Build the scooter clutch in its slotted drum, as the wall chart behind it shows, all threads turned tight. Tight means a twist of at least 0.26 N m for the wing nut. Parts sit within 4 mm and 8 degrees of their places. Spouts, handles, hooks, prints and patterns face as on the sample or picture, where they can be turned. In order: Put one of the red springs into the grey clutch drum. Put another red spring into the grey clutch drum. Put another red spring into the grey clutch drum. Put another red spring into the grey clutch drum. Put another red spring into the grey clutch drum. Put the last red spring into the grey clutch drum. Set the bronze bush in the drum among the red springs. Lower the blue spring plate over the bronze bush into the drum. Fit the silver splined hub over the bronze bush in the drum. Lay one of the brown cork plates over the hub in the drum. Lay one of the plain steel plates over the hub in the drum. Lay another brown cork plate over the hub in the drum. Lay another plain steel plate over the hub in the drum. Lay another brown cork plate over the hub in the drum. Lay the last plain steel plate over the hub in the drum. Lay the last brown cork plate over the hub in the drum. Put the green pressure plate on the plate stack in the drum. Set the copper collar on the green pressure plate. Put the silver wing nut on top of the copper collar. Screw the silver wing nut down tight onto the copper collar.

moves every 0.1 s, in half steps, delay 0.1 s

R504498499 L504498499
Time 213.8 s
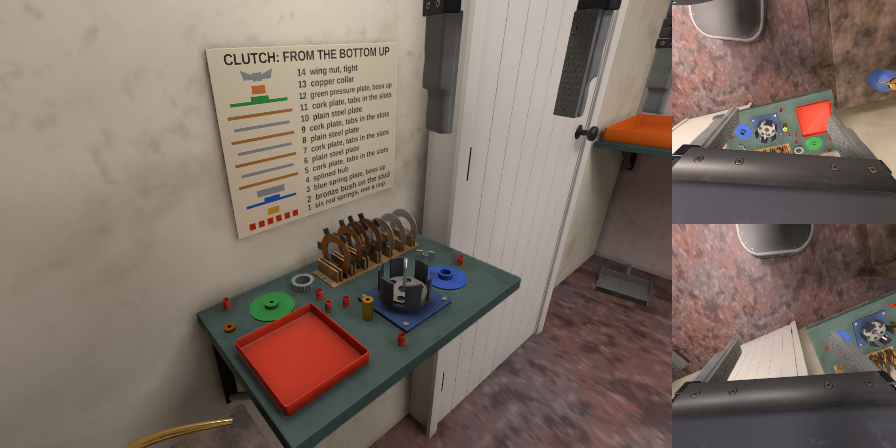C526 R609518372500600500405500468110e678464334 L528511320500600500405500468110e572460255

B503502502
B512506506
R500500500 B524512512
B536518518
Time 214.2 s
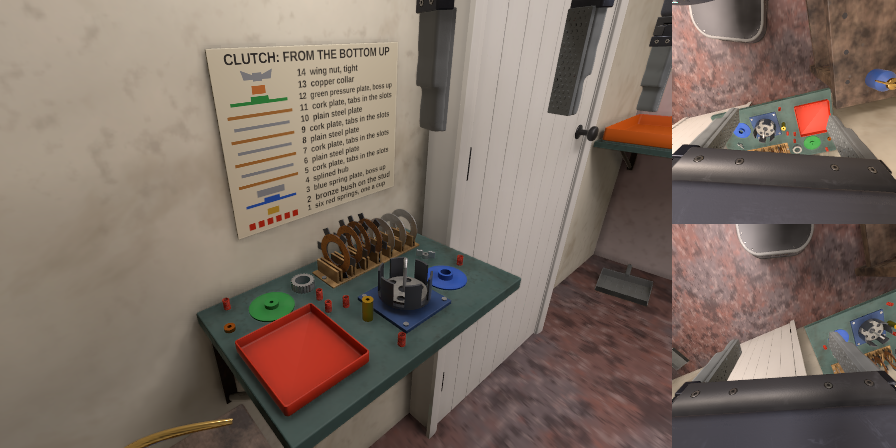C526 R604518374500600500406500466110e673464339 L524510321500600500406500466110e569460258

B545524523
B551527526
B554529528
B555530529
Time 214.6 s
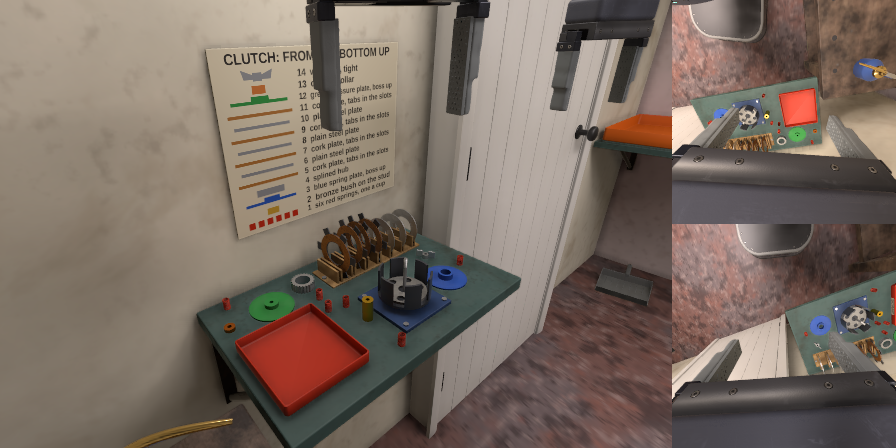C526 R578518387500600500409500459110e650464356 L502511328500600500409500459110e552460268

L501498498 B552528528
B547525525
B540521521
B531516516
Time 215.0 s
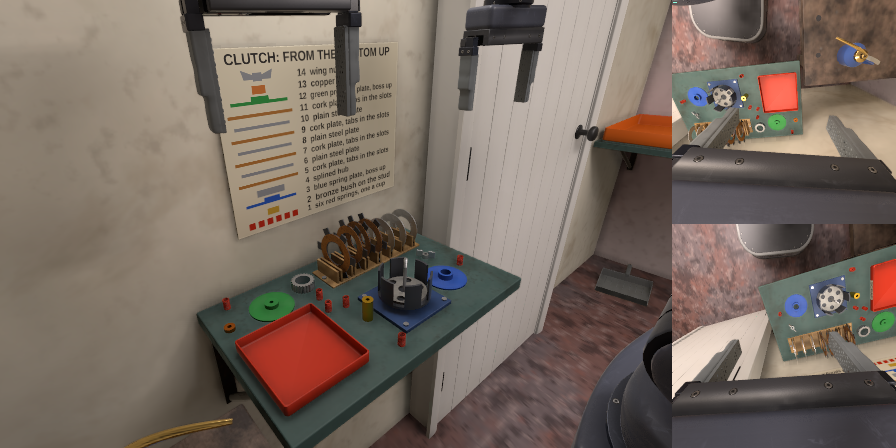C526 R552518397500600500412500452110e626464371 L481511332500600500412500452110e535460276

B519510510
B507504504
hold
hold
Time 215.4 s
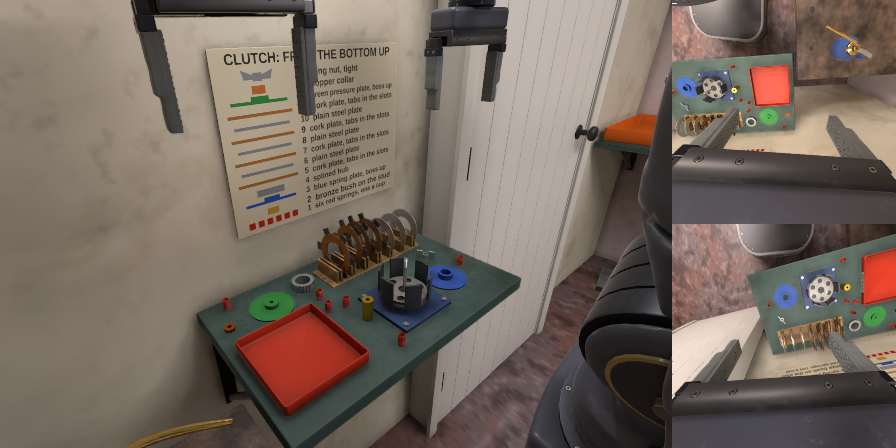C526 R545518399500600500413500451110e620464375 L476511333500600500413500451110e531460277

hold
hold
hold
hold
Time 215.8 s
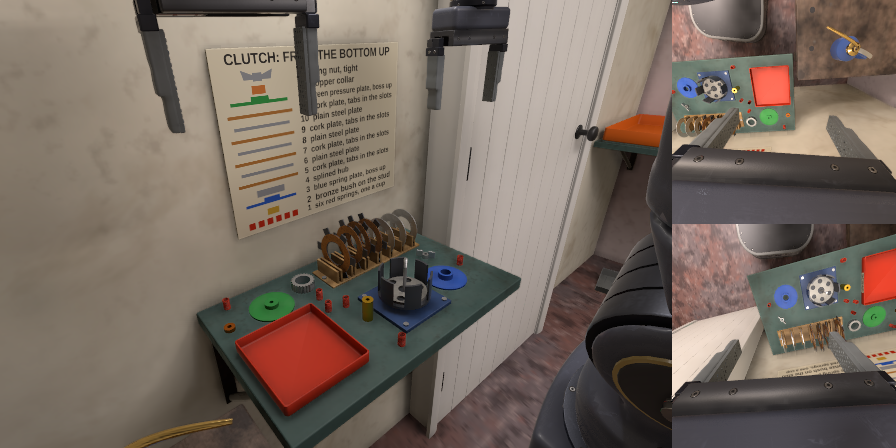C526 R545518399500600500413500451110e620464375 L476511333500600500413500451110e531460278

R504500499500500500460 L504500499500500500460
R504514501500500500460 L509510504500502500460
R507532504500502500460 L517524508500504500460
R511558509 L530546512500506500500
R516578512501504502460 L540564516501508502460
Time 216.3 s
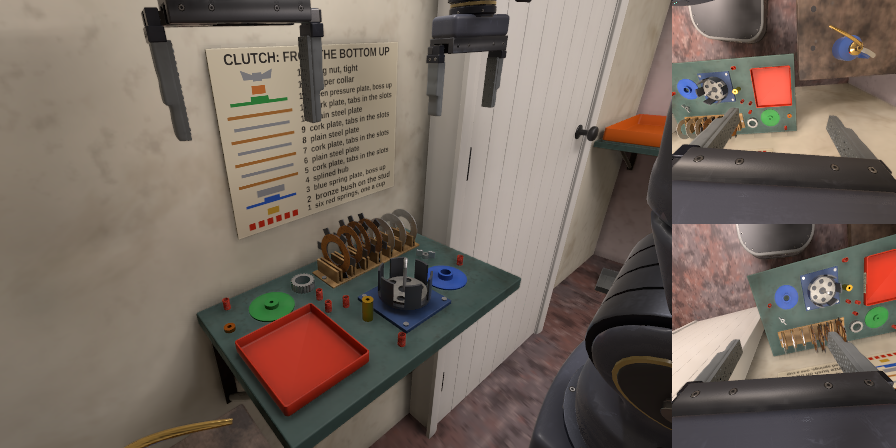C526 R546523400501600500413500451093e621464376 L478515334500600500412500452098e532460277

R518596513501504502460 L548578522500512500460
R516600514500504500460 L550584523500514500460
R516606514500506500471 L550590523500512500460
R516604514500506500500 L550588523502512499460
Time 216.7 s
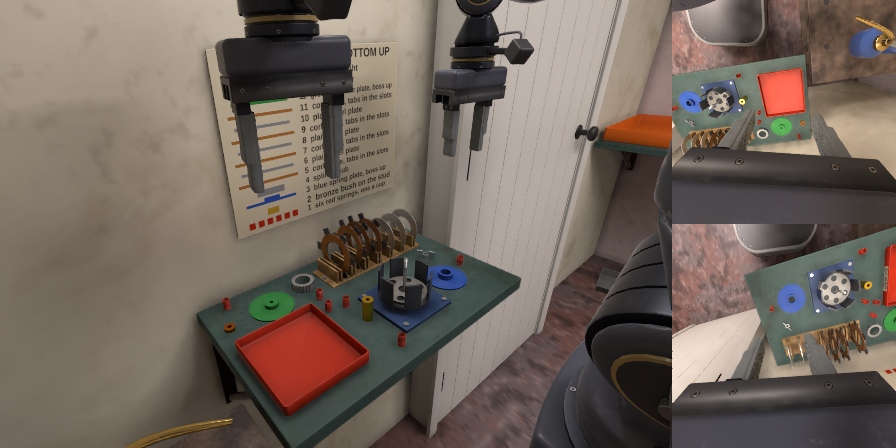C526 R549544403500600500411500454035e620466379 L488532339500600499408500460063e532460276

R518602513501504502500 L550584523502512499473
R518606513501504502500 L553588525500514500500
R516602514500506500500 L550586523501512502500
R516600514500506500500 L550586523500512500500
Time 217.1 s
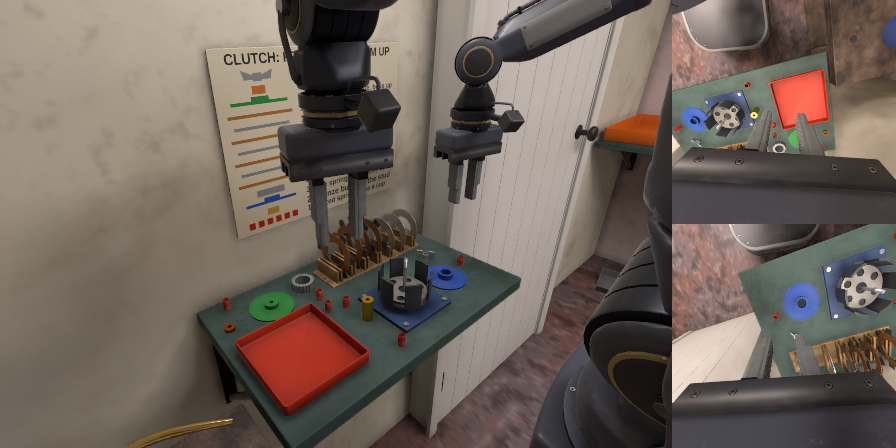C526 R552567406500600500409500457028e616470384 L498551344500600499405500469030e529460281

R516588512 L552588523500514500500
R511566509501502502500 L550586523502512499500
R507542504 L550586523502512499500
R505520503 L548582522502512499500
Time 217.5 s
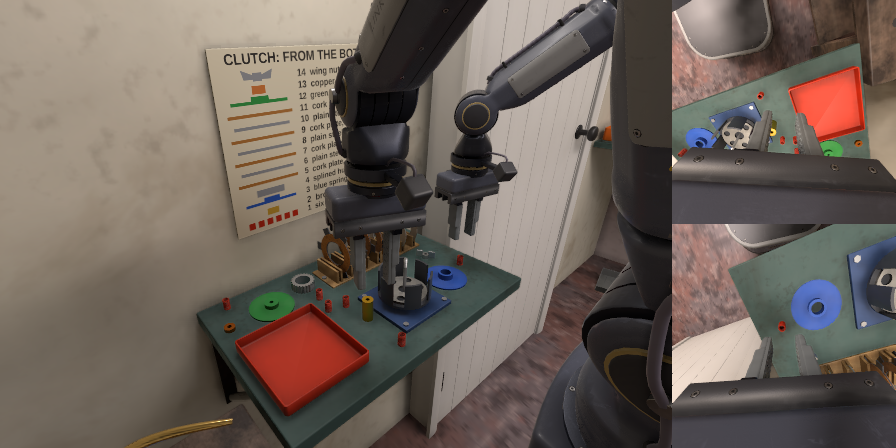C526 R555584408500600500408500460028e611475388 L508570349500600500403500478028e521462292

R504508501 L543572519500510500500
L533554514501508502500
L521532509
L512516505502502499500
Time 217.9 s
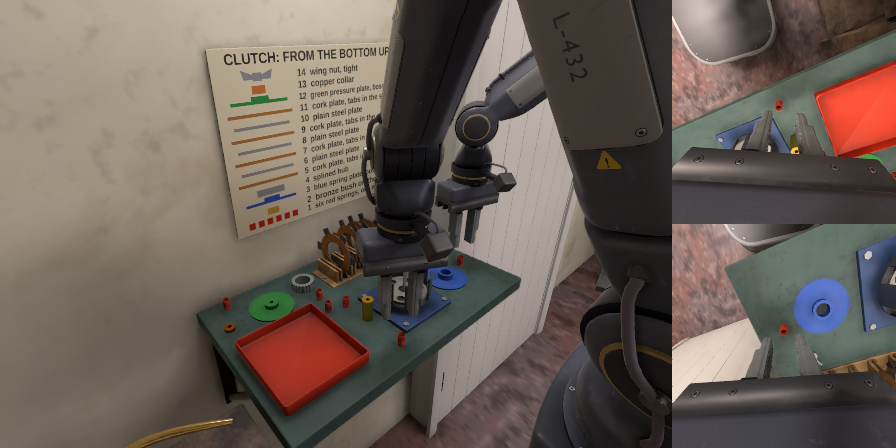C526 R555586409500600500408500460028e611475389 L516585353500600500401500485028e517465305

hold
hold
hold
hold
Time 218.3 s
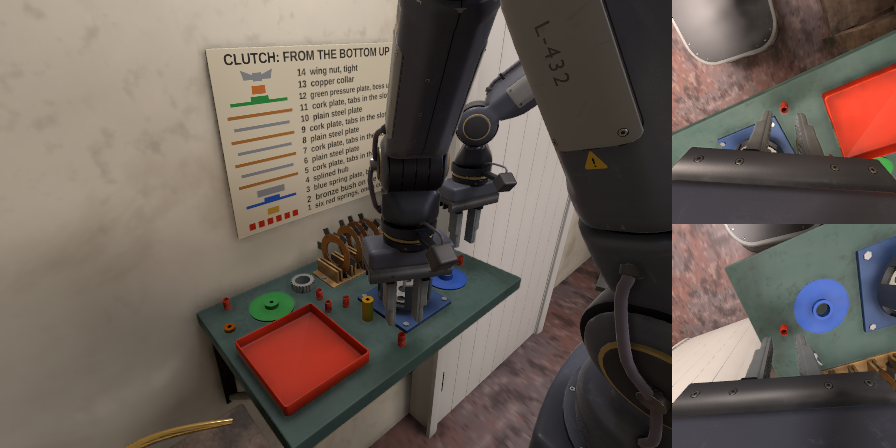C526 R555586409500600500408500460028e611475389 L517586353500600500401500485028e516465305

hold
R502498499
L503498497
hold
L502498499
hold
L502500499
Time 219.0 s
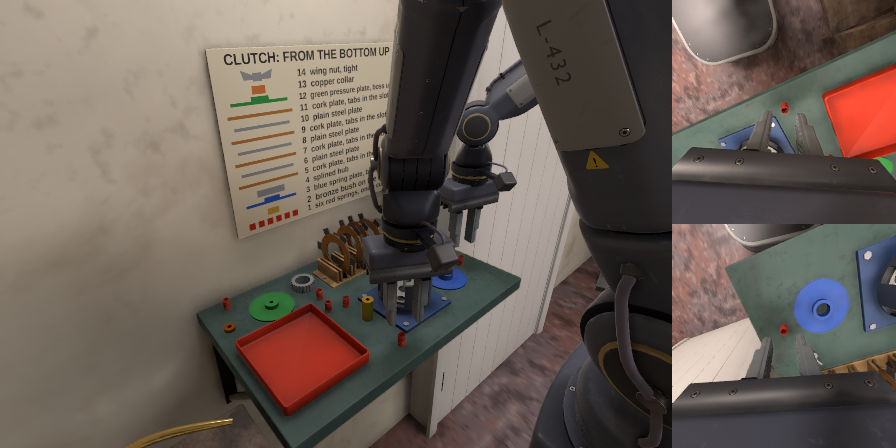C526 R555586409500600500408500460028e611475389 L517586353500600500401500485028e516465305

R503498497 L501512498
L501524498498502501500
R502498499 L501530498
L500528500
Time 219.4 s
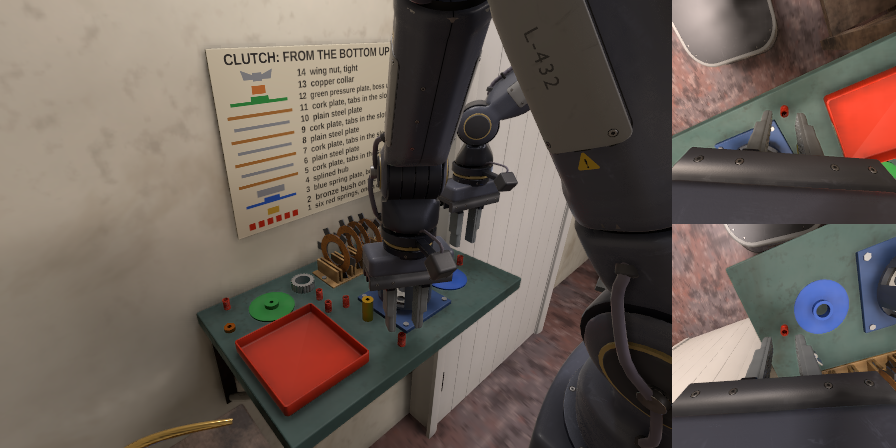C526 R556586408500600500408500460028e611475388 L517590353500600500401500486028e515467309

L502524499
L502516499
L501508498
hold
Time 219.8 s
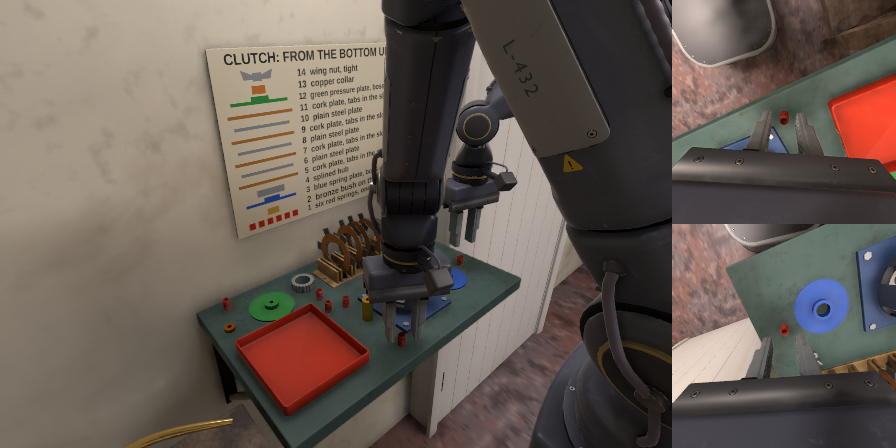C526 R556586409500600500408500460028e611475388 L517594353500600499401500486028e513468313

L502500499
L502500499500500500471
hold
hold
hold
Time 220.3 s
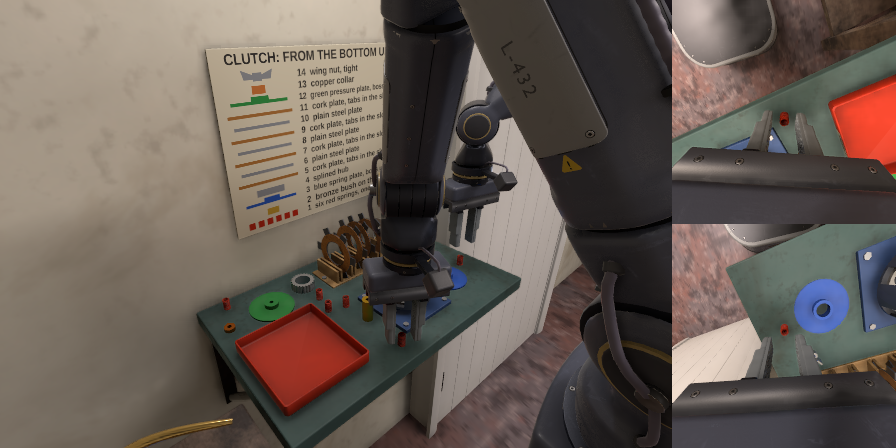C526 R556586409500600500408500460028e611475388 L517595353500600499401500486014e513468313

hold
hold
L502496499
L502484499
L502468499
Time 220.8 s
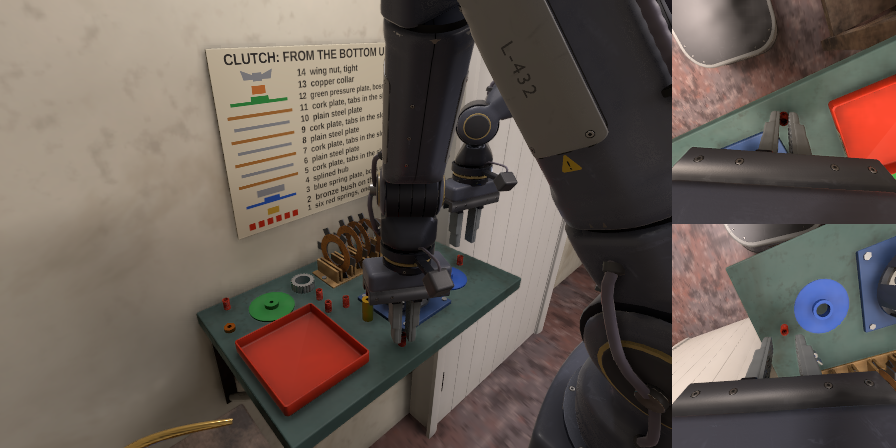C526 R556586409500600500408500460028e611475388 L517594353500600499401500486010e513468313

L500444500
L501422502500498500500
L503408518500490500500
L504410536500482500500
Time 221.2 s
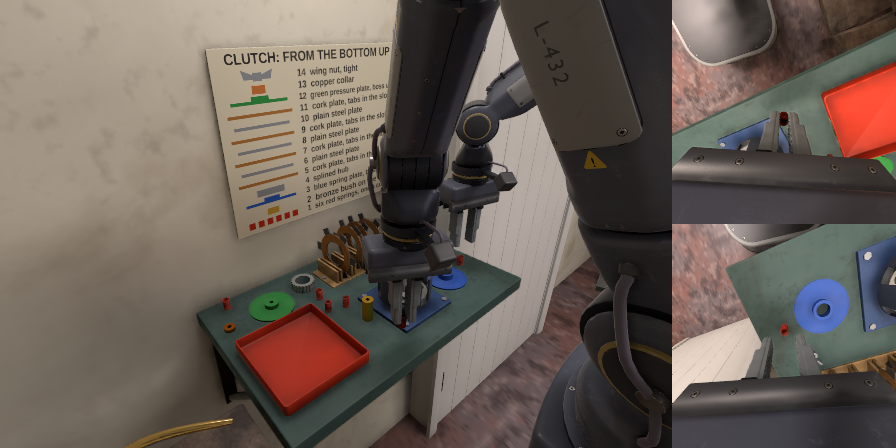C526 R555586408500600500408500460028e611475388 L517584353500600500401500485010e517464303

L503428555500474500500
L503448570500468500500
L504474574500464500500
L505496576500462500500
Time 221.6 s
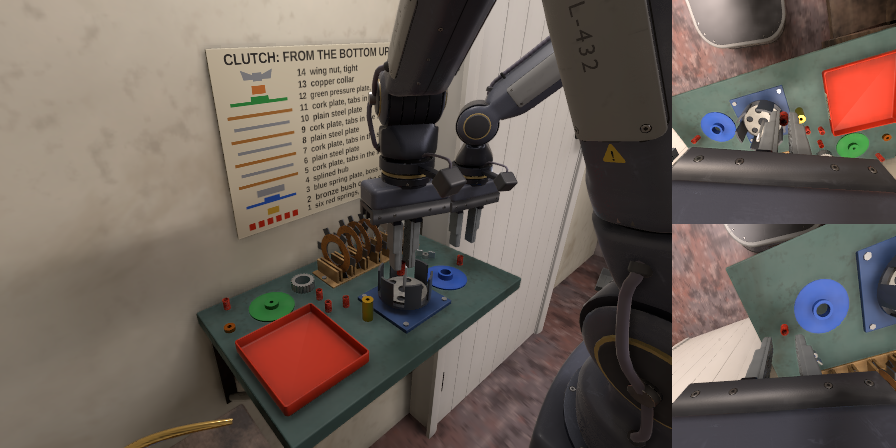C526 R556586409500600500408500460028e611475389 L518567366500600500406500465010e520463304

L504524574500464500500
L505544567502468501500
L504554549502476501500
L502558530502484501500
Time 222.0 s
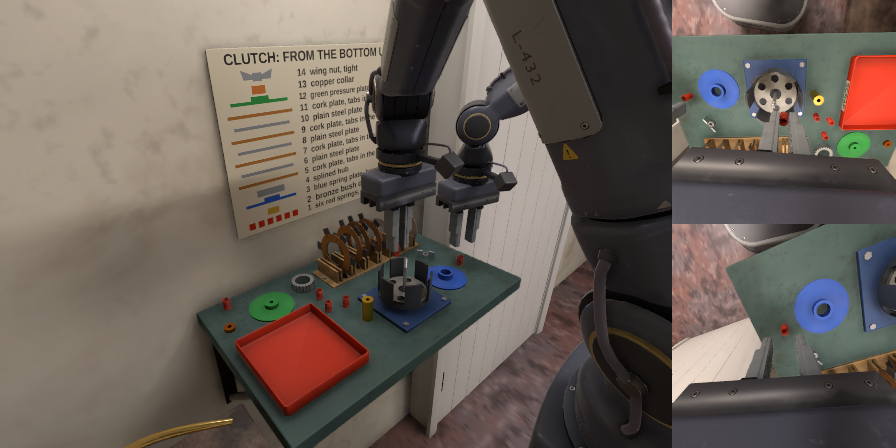C526 R556586409500600500408500460028e611475388 L518573381500600500418500442010e518468320

L500558515
L501552504500498500500
L501536498
L501518498
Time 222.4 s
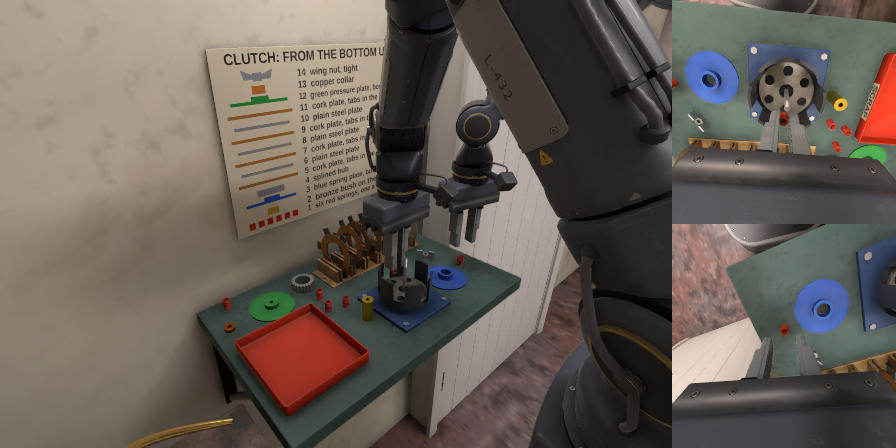C526 R556586409500600500408500460028e611475388 L518584384500600500421500438010e517472327

L502508499
hold
hold
hold
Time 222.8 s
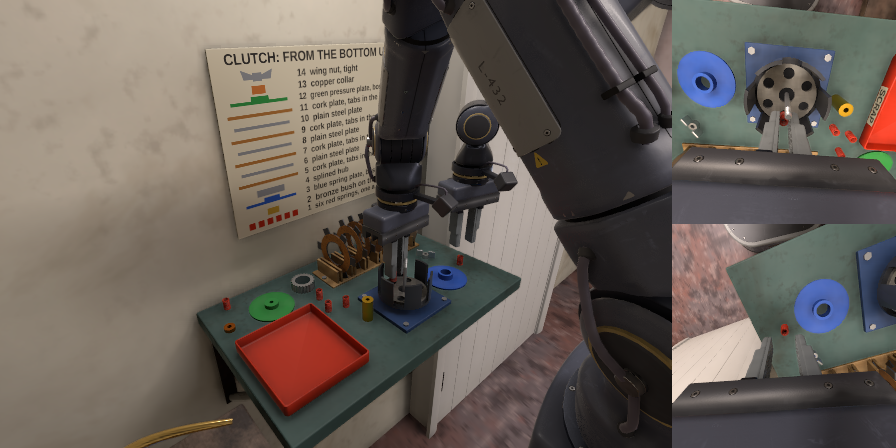C526 R556586409500600500408500460028e611475388 L519587384500600500421500438010e517473329

L497504497
L497510497
L497508497
hold
hold
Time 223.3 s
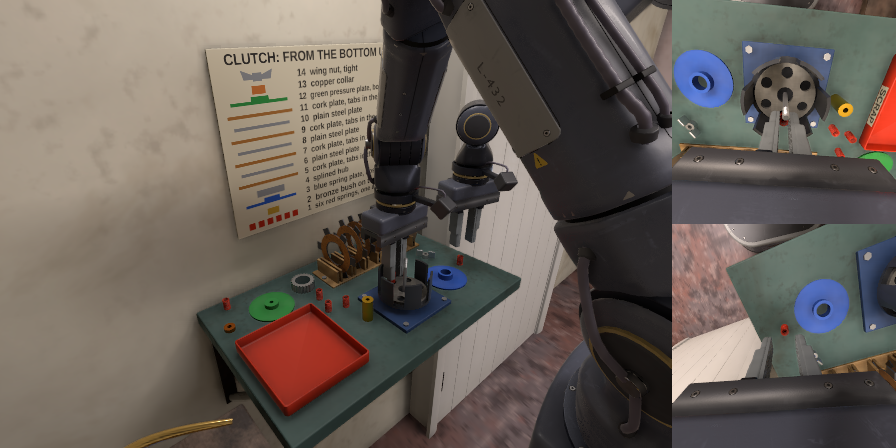C526 R556586409500600500408500460028e611475388 L518588384500600500421500438010e516473329

hold
L501498498
L504492499
L504490499
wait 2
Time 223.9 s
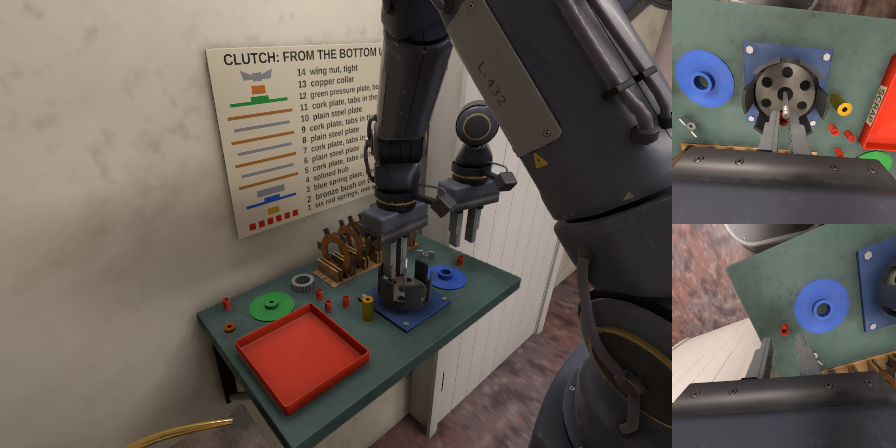C526 R556586409500600500408500460028e611475388 L518587384500600500421500438010e517473329

hold
L501506498
L501512498
L501510498
hold
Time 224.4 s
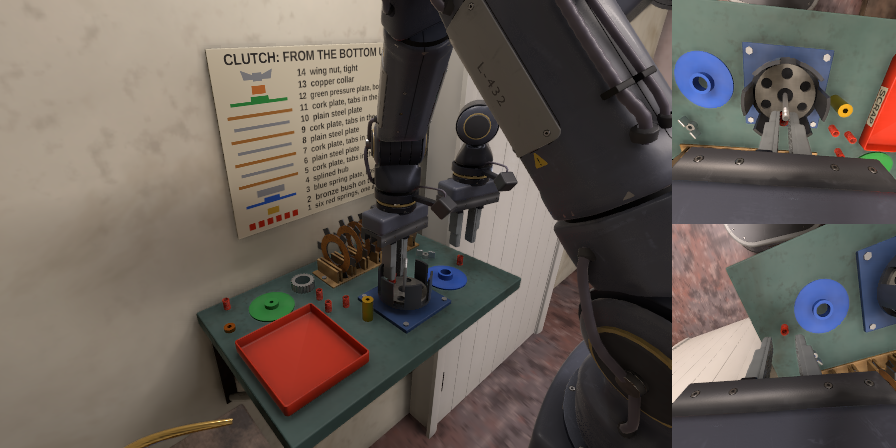C526 R556586409500600500408500460028e611475388 L518588384500600500421500438010e516473330

hold
hold
R501512498500502500500
R501524498 L500500500500500500510
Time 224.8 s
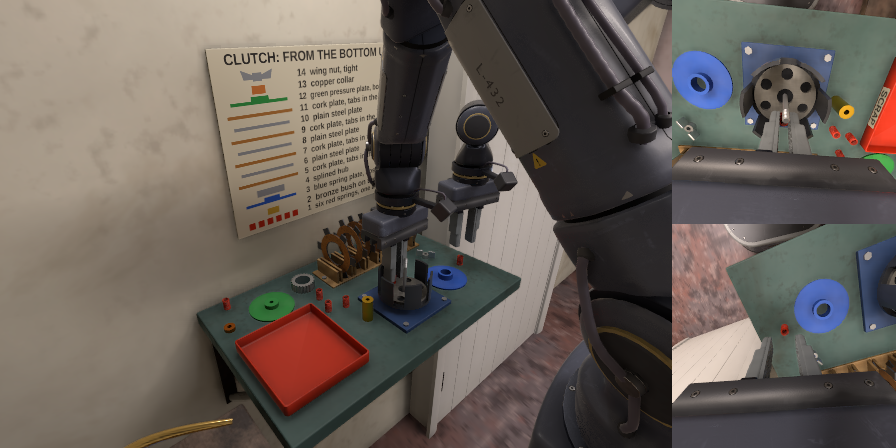C526 R556587408500600500408500460028e610476389 L518589384500600500421500438010e516473330

R501530498 L500500500500500500505
R502530499
R502526499
R501518498
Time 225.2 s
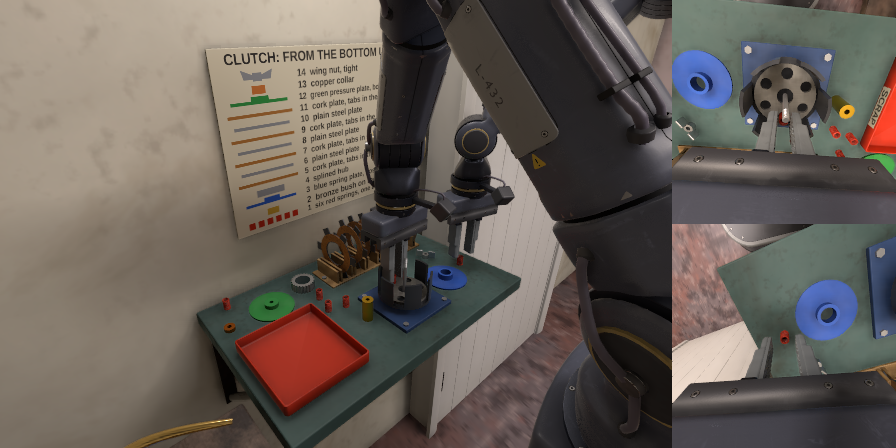C526 R556593408500600500408500461028e608478390 L518589384500600500421500438015e516473330

R501508498
hold
hold
R500498500500500500472
hold
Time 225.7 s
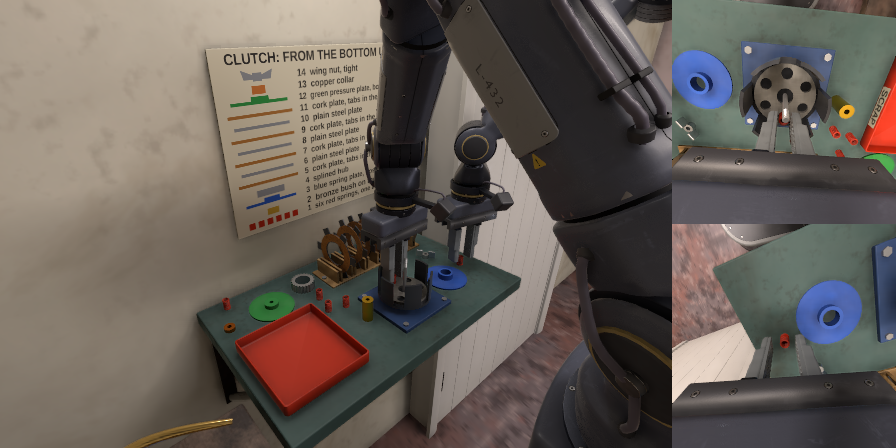C526 R556595408500600500408500461028e607479390 L518589384500600500421500438015e516473330

hold
hold
hold
hold
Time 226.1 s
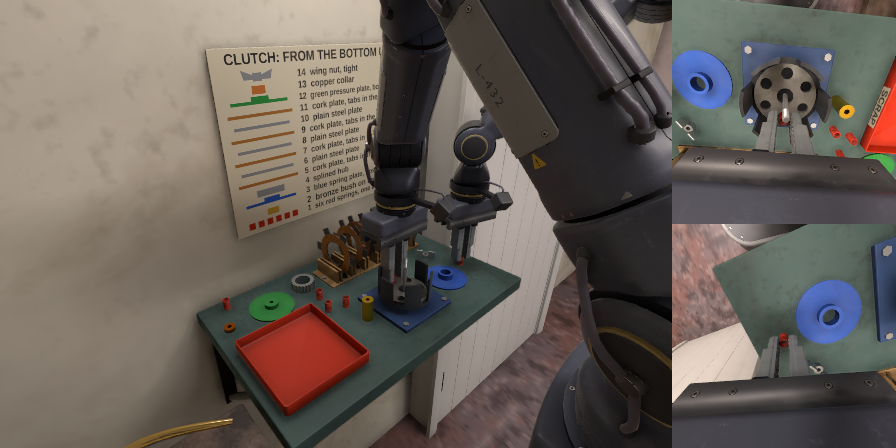C526 R555595408500600500408500461011e607479390 L518589384500600500421500438015e516473330

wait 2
L502492499
L502480499
L499458498
L495436495
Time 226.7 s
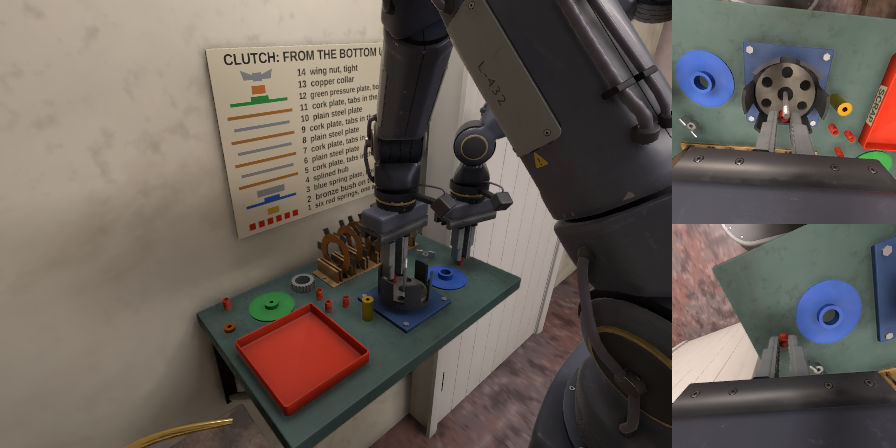C526 R555595408500600500408500461011e607479390 L518586384500600499421500438015e517473329

R501492498 L480426489
R499478496502502499500 L459426480
R487464485502508499500 L438432472
R472456466500520500500 L426444467
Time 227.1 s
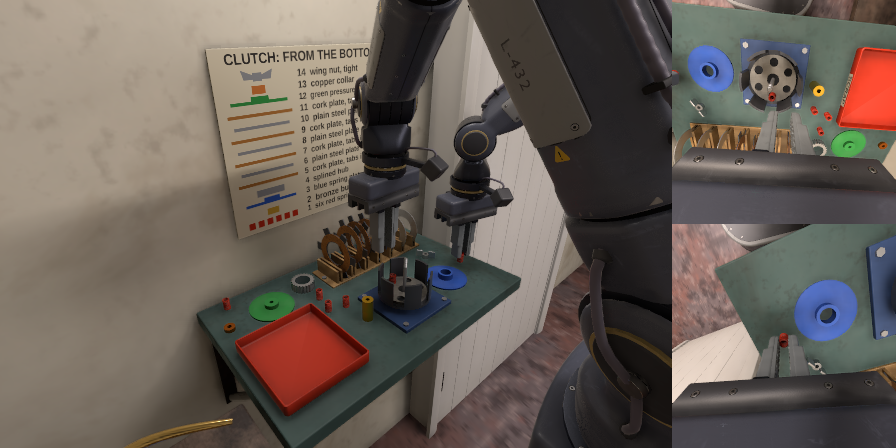C526 R555592408500600500408500462011e607478390 L512571381500600500421500438015e517468319

R455452452500530500500 L415460464
R447452444500536500500 L410476463
R441456440500538500500 L408494462
R441456438500538500500 L410508463
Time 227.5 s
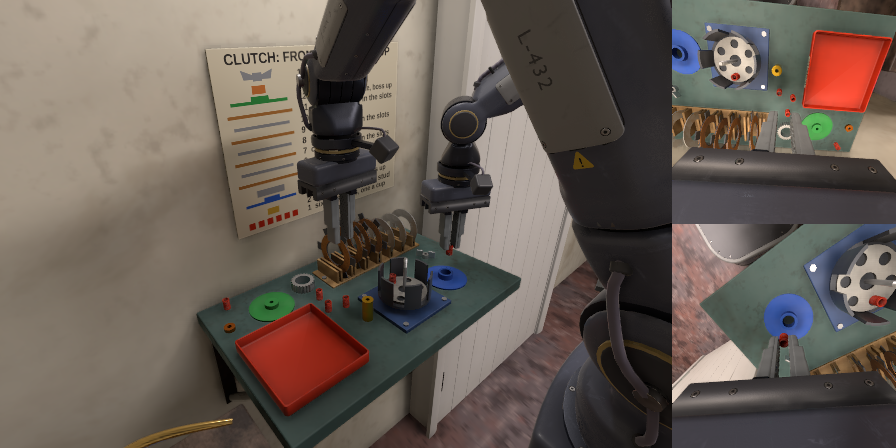C526 R543581396500600500401500487011e602474379 L490564373500600500421500438015e514467309

R443456439500538500500 L422516466e471516492
R443456437498538501500 L436518472501500502500
R443458437498538501500e473504462 L455514482
R443458437500538500500e470506461 L476508488
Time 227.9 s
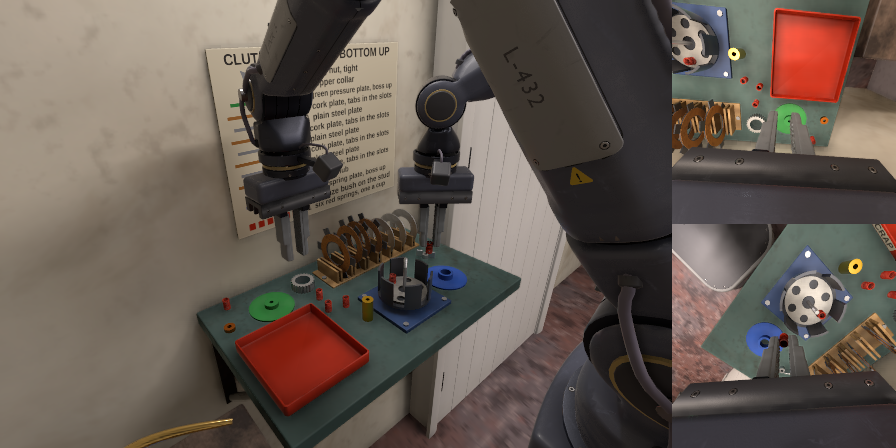C526 R530572383500600500401500516011e596473369 L476567367500600500421500438015e509470308

R449476444500534500500 L491502496
R458504456501528502500 L499498498
R473536472501520502500
R487556485
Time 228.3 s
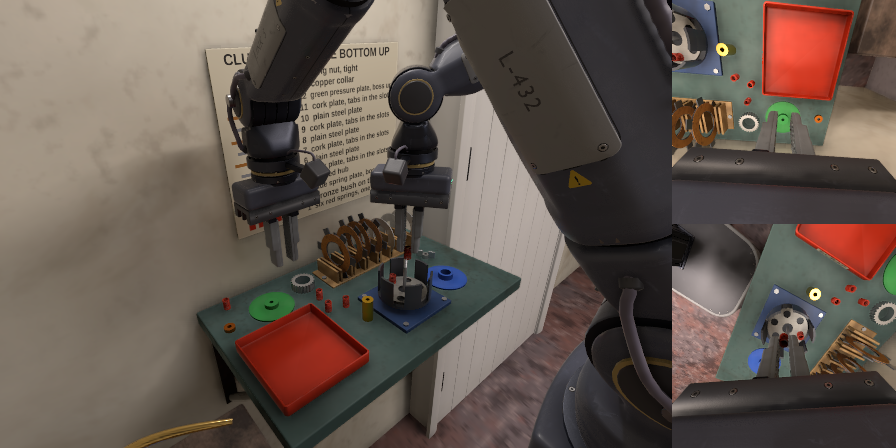C526 R520572374500600500407500536011e589477362 L474568367500600500421500438015e509470308

R498564494
R502562499
R502550501
R504530499
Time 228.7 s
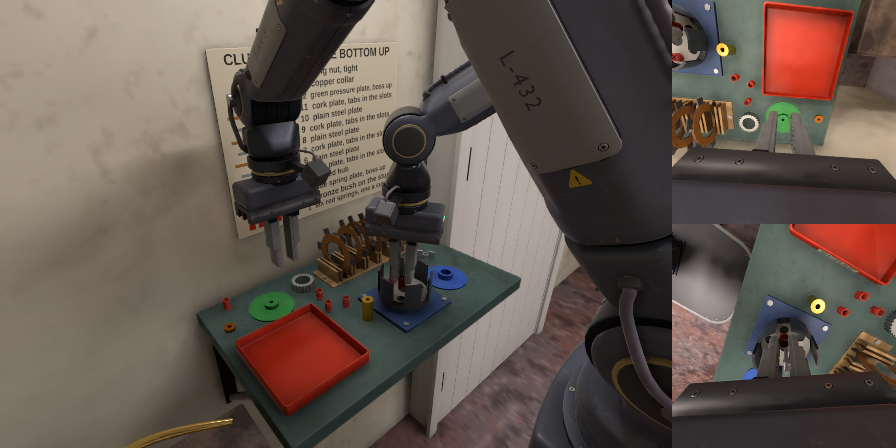C526 R520584373500600500407500537011e585481363 L474568367500600500421500438015e509470308

R504514499
hold
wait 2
R500500500
R499502498
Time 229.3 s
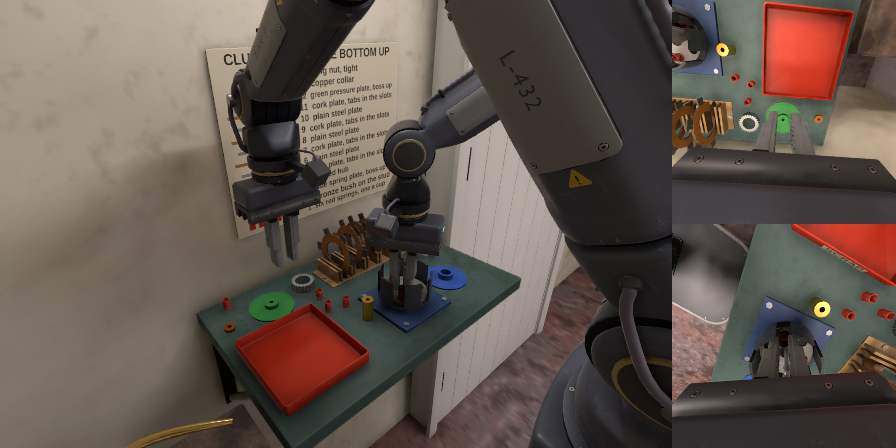C526 R520587373500600500407500537011e583483363 L474568367500600500421500438015e509470308

R499506498
R502510499
hold
hold
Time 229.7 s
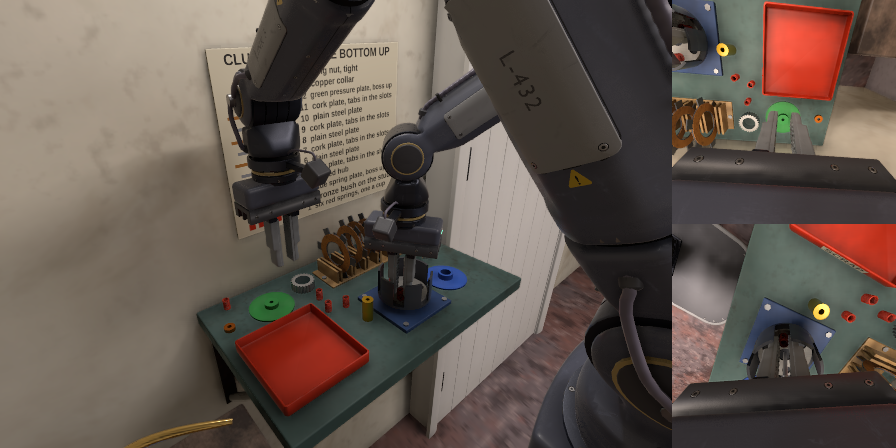C526 R519589373500600500407500537011e582483363 L474568367500600500421500438015e509470308

hold
R502500499
R502500499500502500510
R502500499500502500504
hold
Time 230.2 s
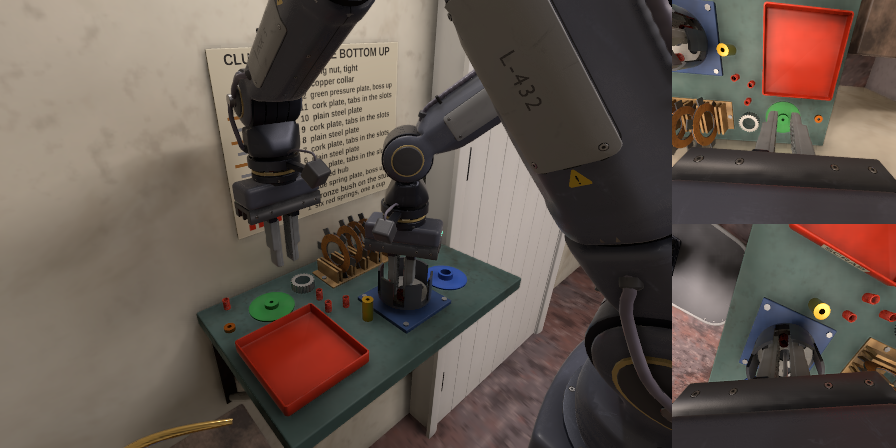C526 R519589373500600500407500538011e582484363 L474568367500600500421500438015e509470308

hold
hold
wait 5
L502500501500500500513
L506506507
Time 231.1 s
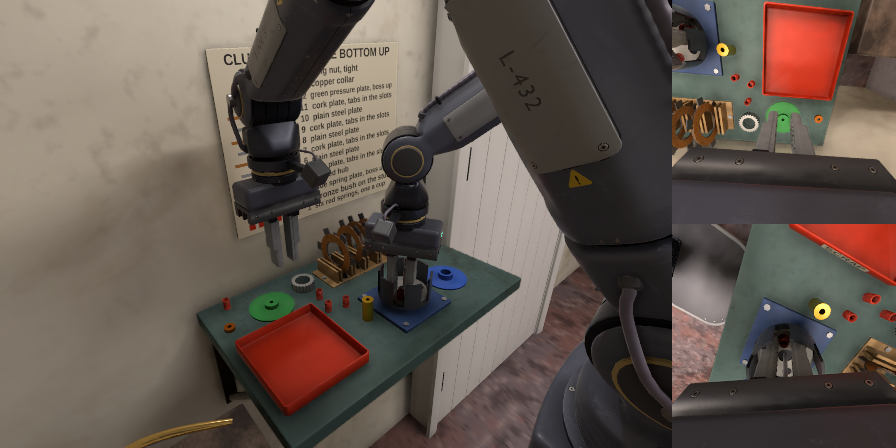C526 R519589373500600500407500538015e582484363 L474568367500600500421500438015e509470308

R502496499 L513516515
R502484499 L521530529
R502468499 L527544542
R504440499 L531554551
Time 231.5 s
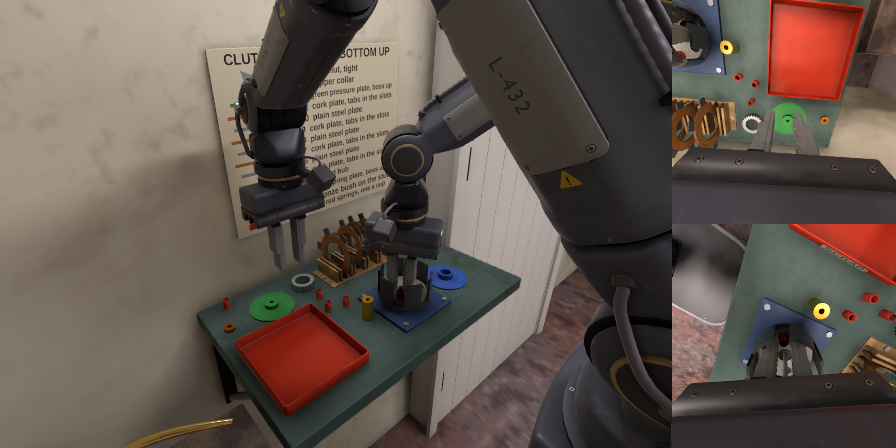C526 R519587373500600500407500538015e583482363 L477573372500600500421500438028e507473314

R507420504500498500500 L533554551
R524420518500490500500 L529546544
R544436537500482500500 L522536535
R565462554500476500500 L514520521
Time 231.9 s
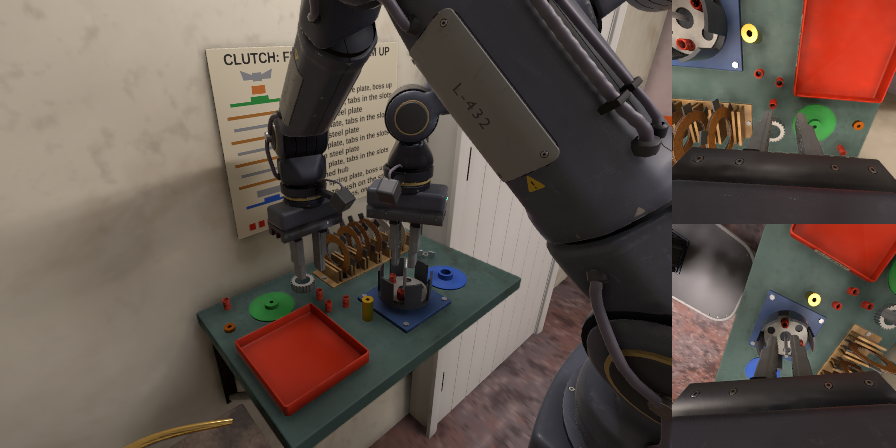C526 R521573375500600500406500535015e589477363 L483583381500600500421500438028e505477322

R576484564500472500500 L509508510
R584494570500468500500
R582498570500468500500 L502500499
R582498570500468500500
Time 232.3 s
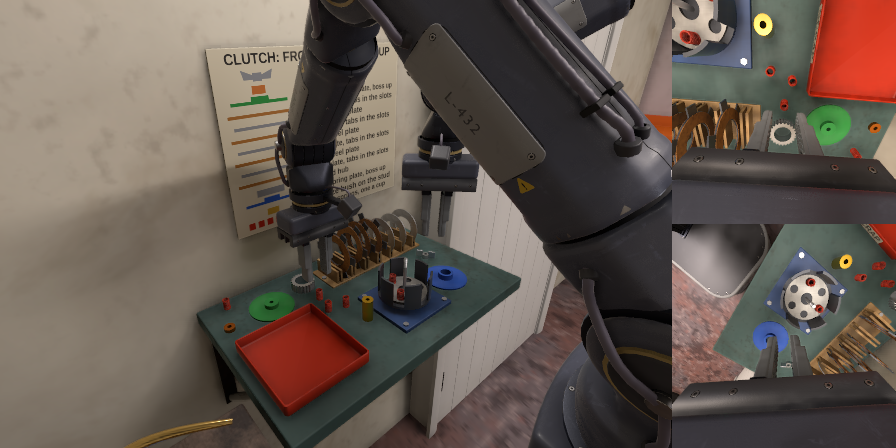C526 R539568390500600500401500512015e606469373 L484586384500600500421500438028e505479326

R580496569499470498500
R569496559499474498500
R554498545500480500500
R537498529502486499500
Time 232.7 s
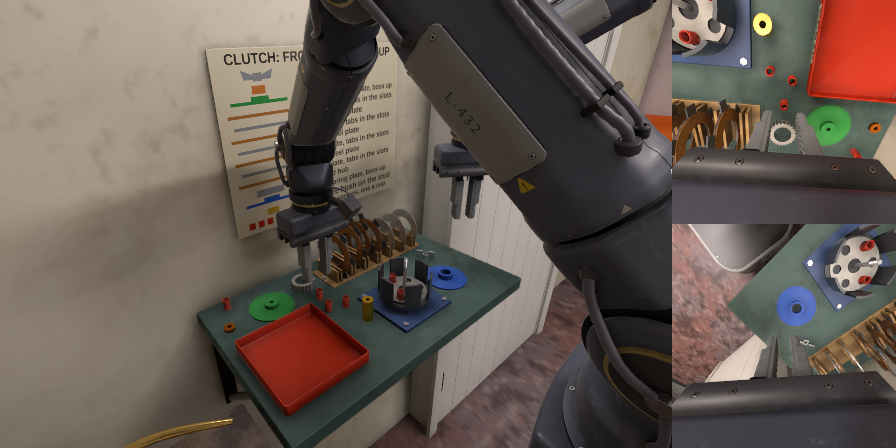C526 R554568403500600499400500491015e617467379 L484586384500600500421500438028e505479326

R521498515502492499500
hold
hold
hold
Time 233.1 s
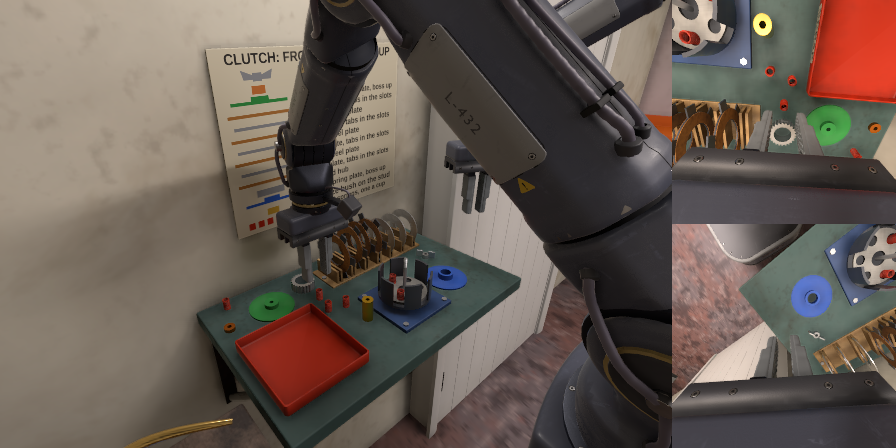C526 R558568406500600500401500486015e619467380 L484586384500600500421500438028e505479326

R502498499 L502510499
L504524499
L503530497
L501528498
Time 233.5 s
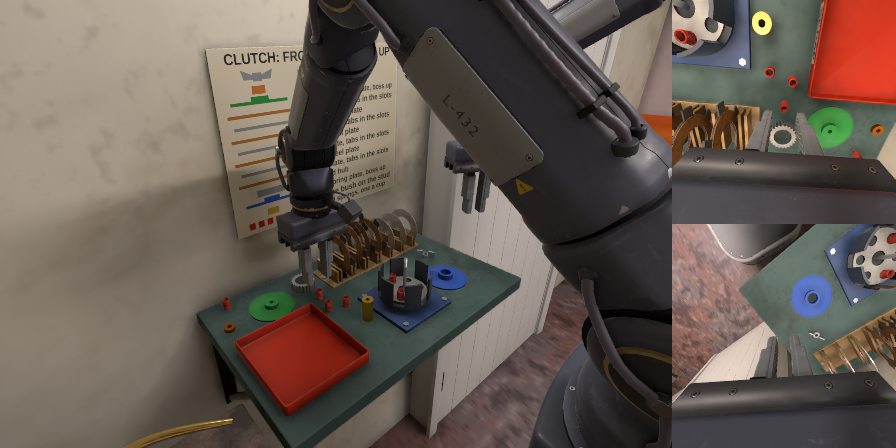C526 R558568406500600500401500486015e618467380 L484589384500600500421500438028e504480327

L502524499
L502518499
L502508499
hold
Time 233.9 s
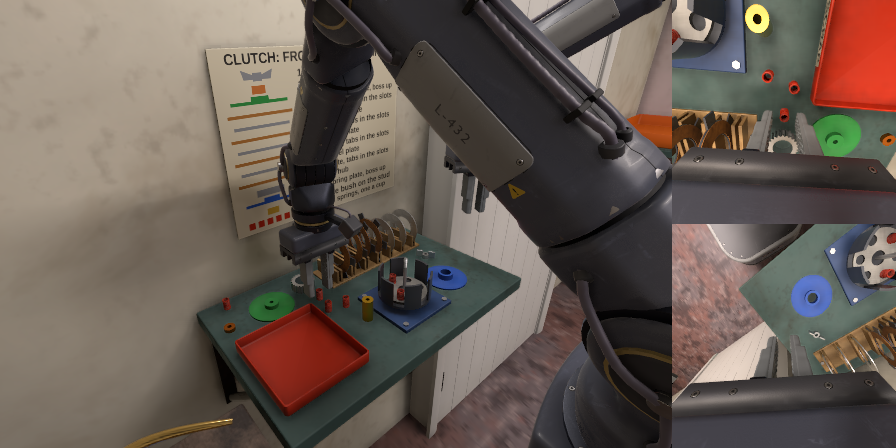C526 R558568406500600500401500486015e618467380 L484595384500600500421500438028e503483329

hold
L502498499502500499472
hold
hold
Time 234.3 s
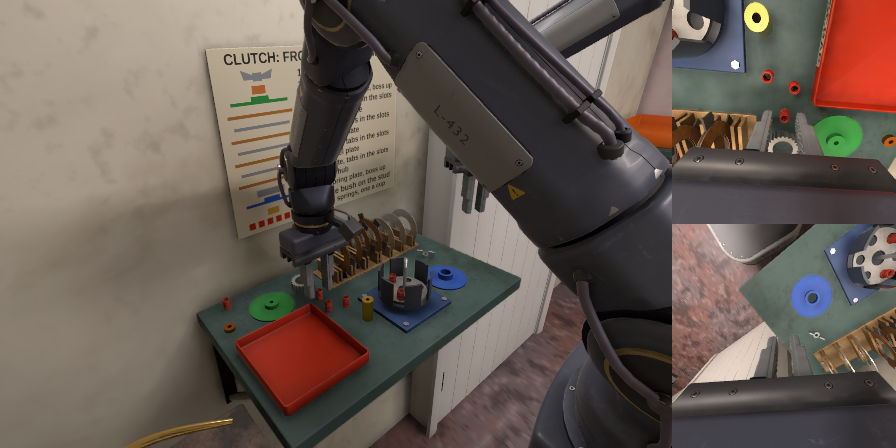C526 R558568406500600500401500486015e618467380 L485595384500600501421500438027e503483329

hold
hold
hold
L502490499
L502476499
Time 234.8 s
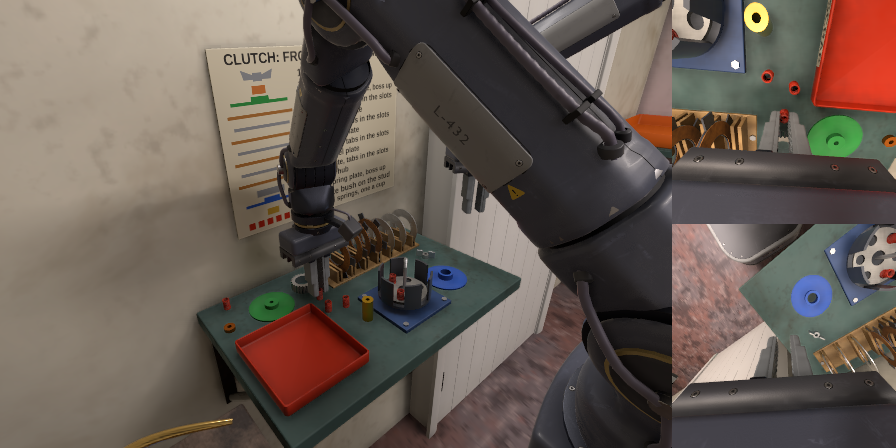C526 R558568406500600500401500486015e618467380 L485595384500600501421500438010e503482329

L502452499
L504426499
L519416495
L543422490
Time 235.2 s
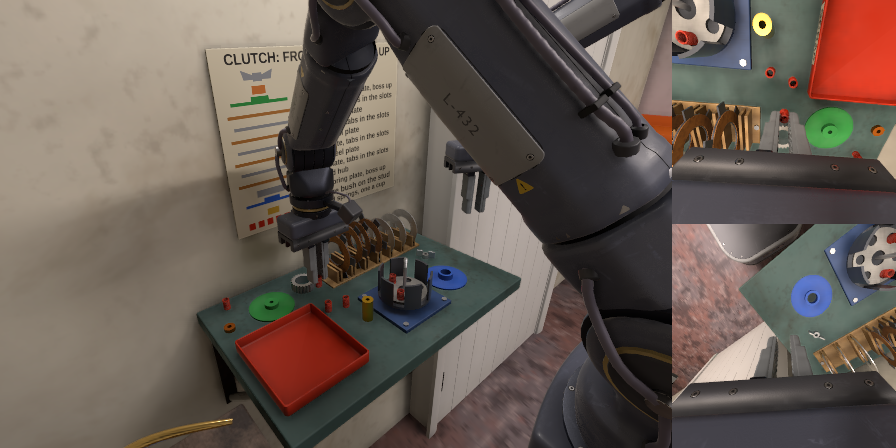C526 R558568406500600500401500486015e618467380 L485585384500600501421501438010e505478325

L568442485
L592464480
L606480476
L606486476
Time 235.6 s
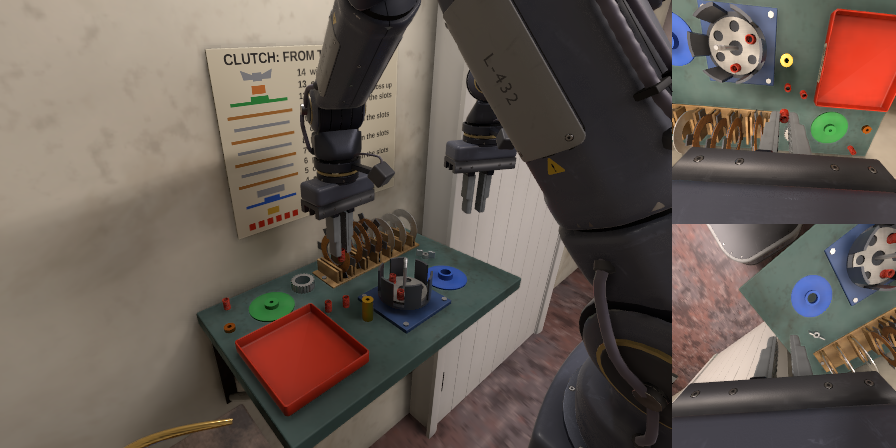C526 R558568406500600500401500486015e618467380 L501572380500600501421500438010e515468316

L602492477
L596502479
L576520483
L549542488
